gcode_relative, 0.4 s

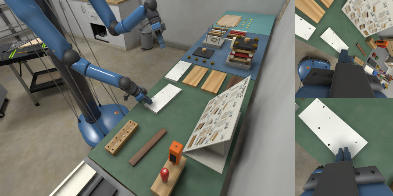R 613 -63 841, 48 34 -81, 59 -81 1, 6. L 633 122 1139, 43 -31 -85, 23 -87 43, 0. Base. Camera 929 -683 1557, -34 63 -70, 91 41 -7

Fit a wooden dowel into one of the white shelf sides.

T1 G91 G1 X0.0 Y-0.1 Z0.9 A0.0 B0.0 C0.0 S20.1
T2 G91 G1 X0.0 Y0.0 Z0.0 A0.0 B0.0 C0.0 S0.5
